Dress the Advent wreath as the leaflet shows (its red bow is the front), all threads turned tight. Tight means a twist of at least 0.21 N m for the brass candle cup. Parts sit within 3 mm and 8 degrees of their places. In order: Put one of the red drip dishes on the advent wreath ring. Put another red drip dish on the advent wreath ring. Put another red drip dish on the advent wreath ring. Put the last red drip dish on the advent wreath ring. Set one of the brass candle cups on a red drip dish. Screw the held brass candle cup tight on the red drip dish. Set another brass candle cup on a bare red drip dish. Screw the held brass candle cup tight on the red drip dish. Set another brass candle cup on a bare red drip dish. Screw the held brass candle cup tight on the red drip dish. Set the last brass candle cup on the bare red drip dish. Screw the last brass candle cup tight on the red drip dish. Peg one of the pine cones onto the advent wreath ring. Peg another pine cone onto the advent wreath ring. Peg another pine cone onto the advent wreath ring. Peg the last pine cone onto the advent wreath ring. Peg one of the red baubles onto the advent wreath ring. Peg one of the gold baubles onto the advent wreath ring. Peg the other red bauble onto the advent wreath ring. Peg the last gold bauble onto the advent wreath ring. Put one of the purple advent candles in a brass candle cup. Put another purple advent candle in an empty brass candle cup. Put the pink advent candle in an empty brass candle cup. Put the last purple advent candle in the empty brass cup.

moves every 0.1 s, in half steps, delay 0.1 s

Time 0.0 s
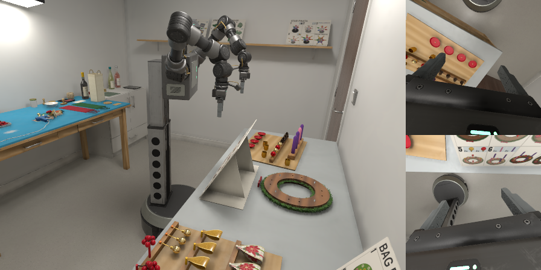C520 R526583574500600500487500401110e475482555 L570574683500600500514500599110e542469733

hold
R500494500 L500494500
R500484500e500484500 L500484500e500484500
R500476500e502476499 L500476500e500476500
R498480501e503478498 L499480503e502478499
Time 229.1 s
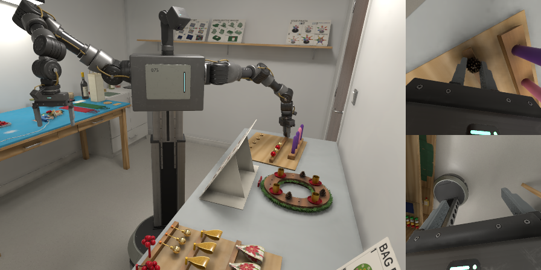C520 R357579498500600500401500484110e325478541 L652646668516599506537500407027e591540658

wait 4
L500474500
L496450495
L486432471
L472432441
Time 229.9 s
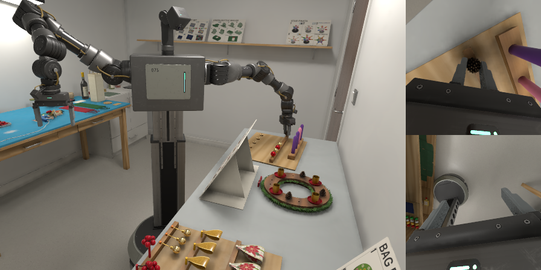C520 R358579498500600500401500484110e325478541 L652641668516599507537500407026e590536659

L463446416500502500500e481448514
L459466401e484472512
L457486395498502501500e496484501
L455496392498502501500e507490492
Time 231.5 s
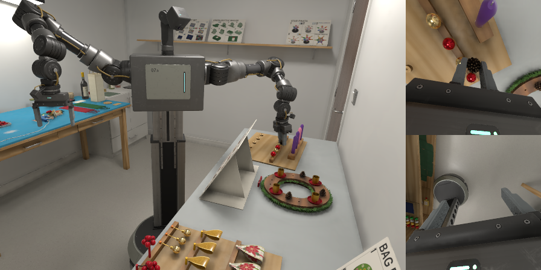C520 R357579497500600500401500484110e325478541 L618630588517598506532500405026e607529636

L454500394500502500500
L456500393
L456500393501502502500
L454500394500504500500
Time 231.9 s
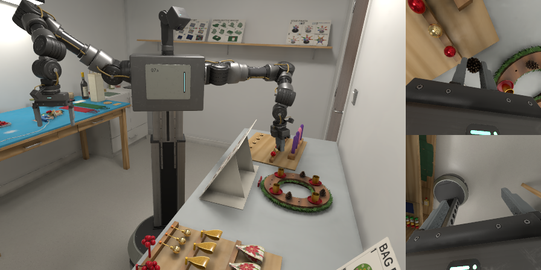C520 R357579498500600500401500484110e325478541 L609630567517598505531500405026e615534613

L454500394
L452500394500502500500
L453502393e492510372
L454506394500502500500e484492370
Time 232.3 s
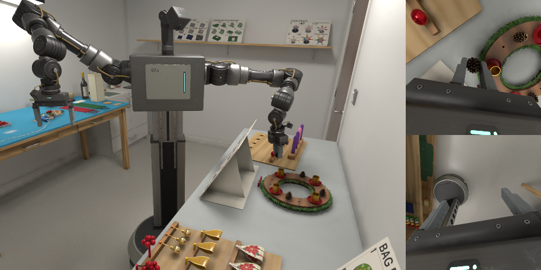C520 R357579498500600500401500484110e325478541 L599630545517598505529500404026e617540588

L457514398e476484376
L458526407500502500500e468482379
L471542437500502500500
L489548468
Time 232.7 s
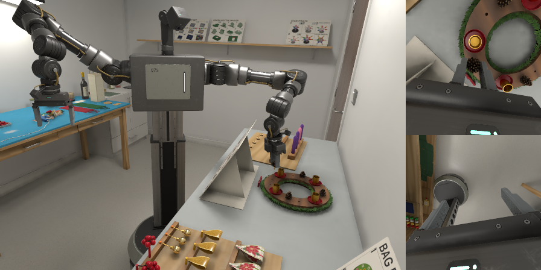C520 R357579497500600500401500484110e325478541 L590633524516598506529501404026e613538562

L497534492
hold
hold
hold
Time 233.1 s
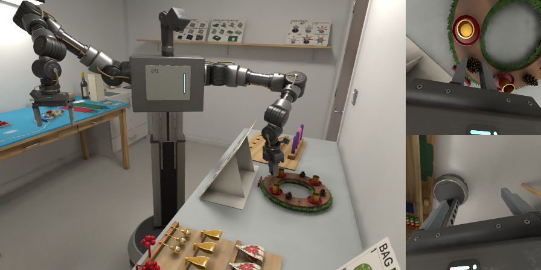C520 R357579498500600500401500484110e325479541 L589640520517598505528500404026e610540556

hold
hold
L498508501
L497516502
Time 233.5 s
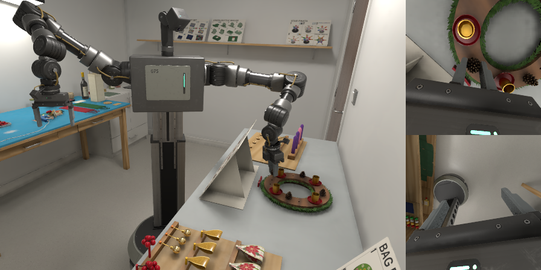C520 R357580497500600500401500484110e325479541 L589640520517598505528500404026e610540556

L497520500
L499520498
L500520500
L500520500
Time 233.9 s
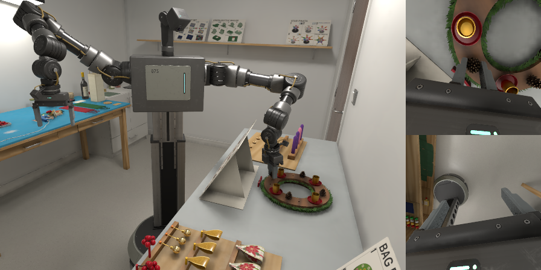C520 R357579498500600500401500484110e325479541 L588643520517598505528500404026e610542555

L500516500
L500512500
hold
hold
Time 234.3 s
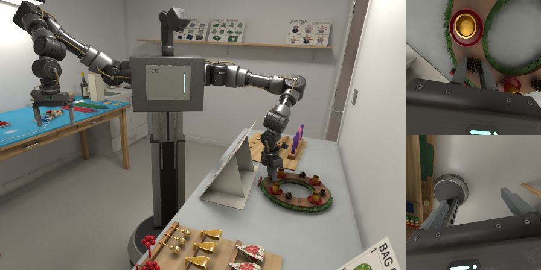C520 R357579498500600500401500484110e325479541 L588647520517598505528500404026e609544554

hold
L500504500500500500514
hold
hold
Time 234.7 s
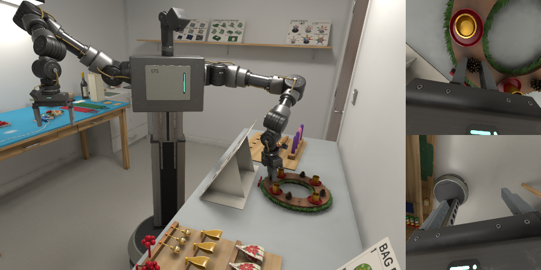C520 R357579498500600500401500484110e325479541 L588647520517598505528500404030e609544554

L500500500
L500494500
L498478501
L500458503
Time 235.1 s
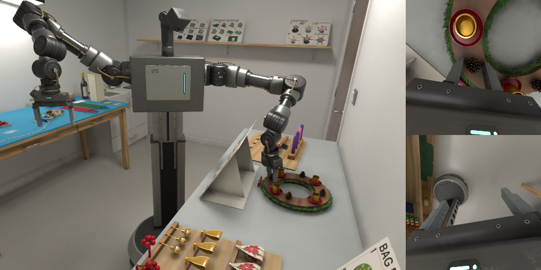C520 R357579497500600500401500484110e325479541 L588646520517598505528500404040e609544554

L505440516500500503500
L512434536498500504500
L520452567499500506500e530470585
L526472593499500506504
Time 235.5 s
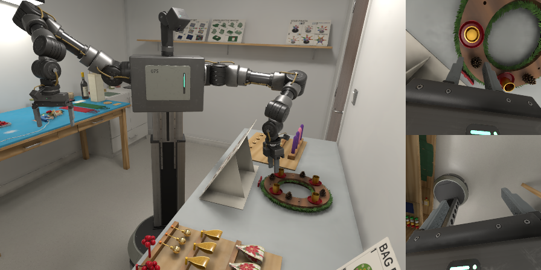C520 R357580497500600500401500484110e325479541 L590635525515599504528499404040e612539561

L530490607499500508500
L531498609499500508500
L532500611499500508500
L531500609498500507500
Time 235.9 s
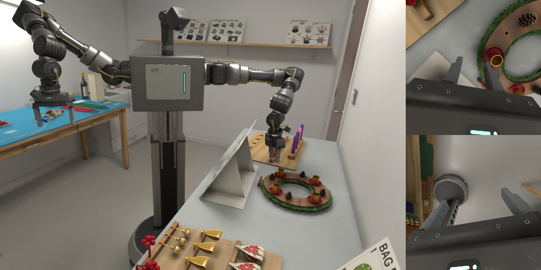C520 R357579498500600500401500484110e325478541 L596633546510599503528500404044e617537586

L531500609498500507500
L530500607499500508500
L530502607499500508500
L531506602498500507500
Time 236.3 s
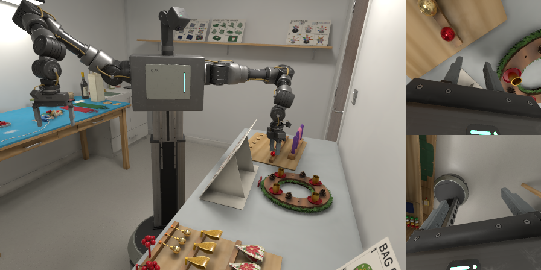C520 R357579498500600500401500484110e325478541 L602633568504600501528500404044e615538616

L523516582498500507500
L517522557
L507518527500500503500
hold
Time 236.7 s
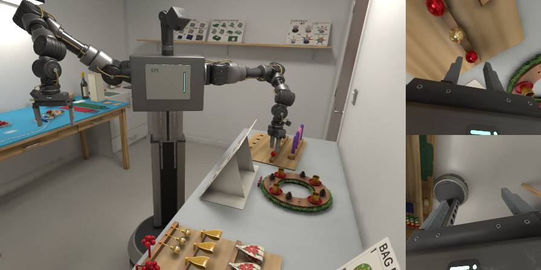C520 R357579498500600500401500484110e325478541 L606636583501600500528500404044e607537635

hold
hold
hold
L498516501
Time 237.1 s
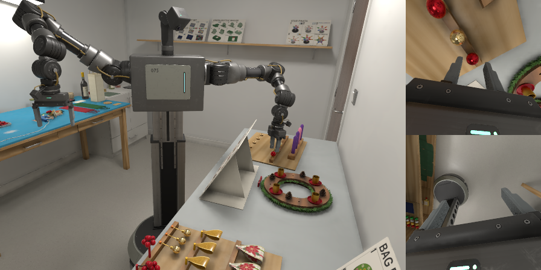C520 R357579497500600500401500484110e325478541 L606636583500600500528500404044e607537636

L497532502
L497536502
L500530500
L500522500
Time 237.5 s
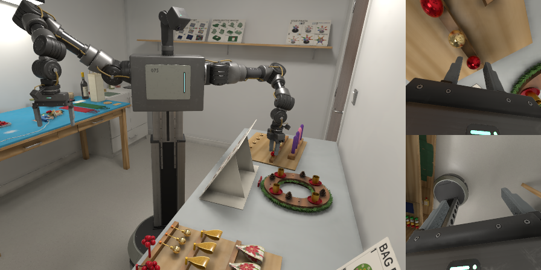C520 R357579498500600500401500484110e325478541 L606642584500600500528500404044e608537634

L500516500
L500510500
hold
L500500500
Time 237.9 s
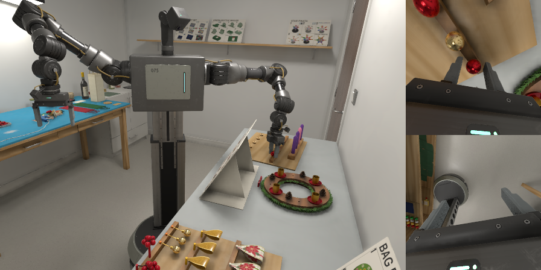C520 R357579498500600500401500484110e325478541 L606645584500600500528500404044e609538632

L500498500500500500460
L498500501500500500460
L498500501500500500460
L500500500500500500465
hold
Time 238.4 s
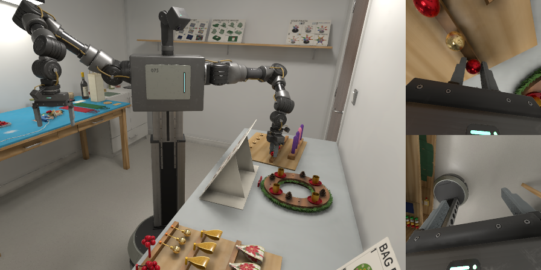C520 R357579498500600500401500484110e325478541 L606645584500600500528500404029e609538632

hold
hold
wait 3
L500474500
L502448493500498500500e491494522
